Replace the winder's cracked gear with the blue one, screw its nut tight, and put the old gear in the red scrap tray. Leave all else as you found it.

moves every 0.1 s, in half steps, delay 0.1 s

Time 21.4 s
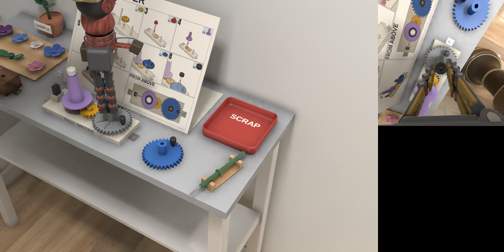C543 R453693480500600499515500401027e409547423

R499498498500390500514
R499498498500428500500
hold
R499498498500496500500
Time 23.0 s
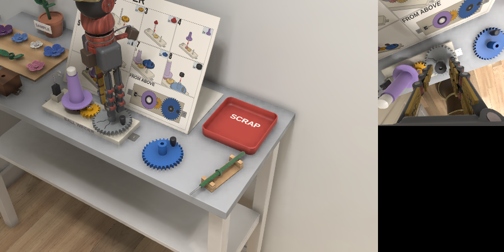C543 R453693479500600500563500422041e409546423

R499496498500590500500
R498498499500614500500
R498498499498614499500
R498498499498614499500
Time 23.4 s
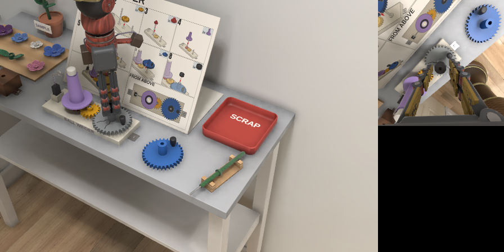C543 R453693479499600500518500402041e409546423

R499496498501614498500
R499498498501616498500
R499496498500616500500
R498498499500614500500
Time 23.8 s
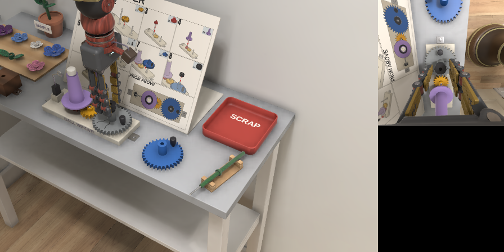C543 R453693479500600499441499419041e409546423

R498498499500614500500
R499498498500614500500
R499496498500616500500
R499496498500614500500
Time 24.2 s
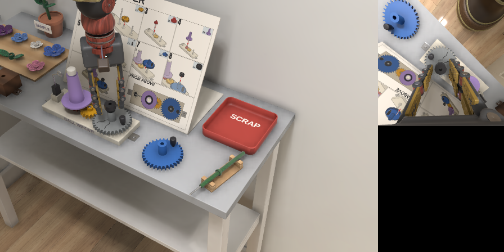C543 R453693479499600499401499487041e409547423

R498498499500614500500
R498498499500614500500
R498498499500616500500
R499496498500616500500
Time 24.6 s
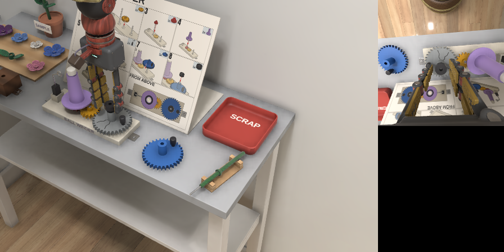C543 R453693480499600500429500571041e409547423

R499496498500614500500
R499496498500614500500
R498498499500614500500
R498498499500614500500
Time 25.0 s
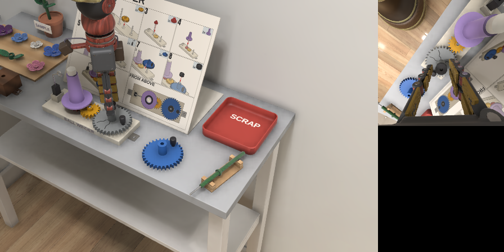C543 R453693479499600500493500600041e409547423

R498498499500608500500
R499496498500570500500
R499496498500528500500
hold
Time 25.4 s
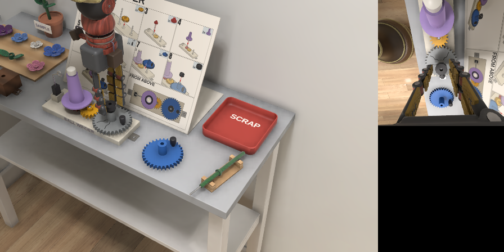C543 R453693480499600500559501581041e409547423

R500496500500500500477
hold
hold
hold
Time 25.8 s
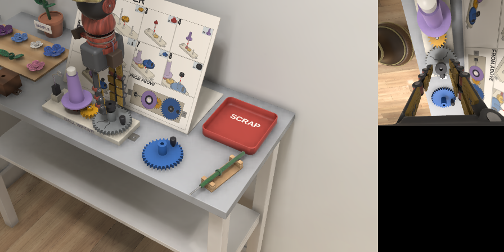C543 R453693480499600500560501580041e409547423

hold
hold
hold
hold
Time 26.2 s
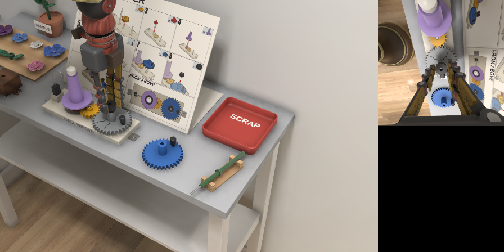C543 R453693480499600500560501580028e409547423

hold
hold
R498498499500492500500
R498496499500454500500
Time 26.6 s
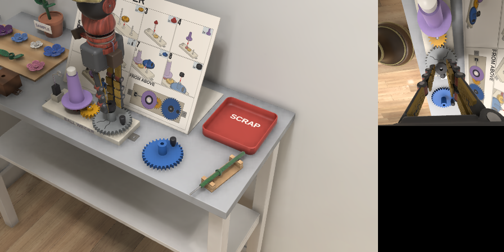C543 R453693480499600500560501580027e409547423

R498496499500410500500
R498496499500386500500
R498496499502382501500
R498496499502382501500
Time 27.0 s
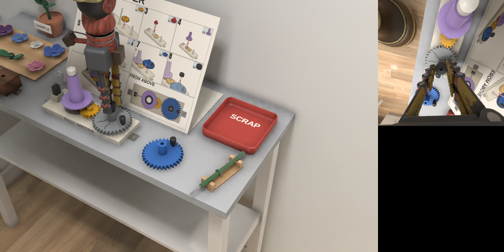C543 R453693480499600499502501600027e409547423

R498496499500382500500
R496496499500382500500
R496496499502382501500
R496496499502382501500
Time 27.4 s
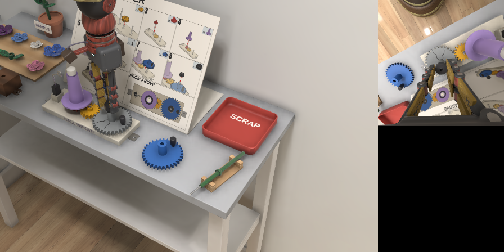C543 R453693480500600499428500569027e409547423

R496496499500382500500
R496496499499382502500
R497496497499382502500
R497496497500382500500
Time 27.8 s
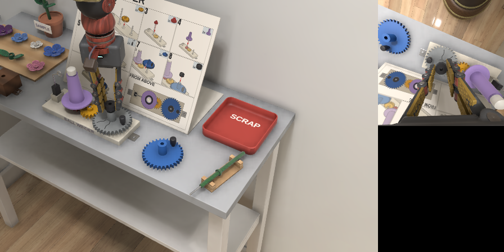C543 R453693480500600499400500493027e409547423

R497496497500382500500
R497496497499382502500
R497496497499382502500
R497494497500382500500
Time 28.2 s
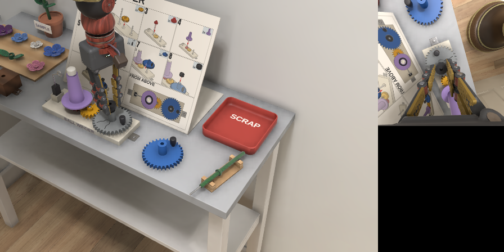C543 R453693480500600499431499428027e409547423

R497494497500382500500
R497494497500382500500
R497494497500386500500
R497492497500412500500
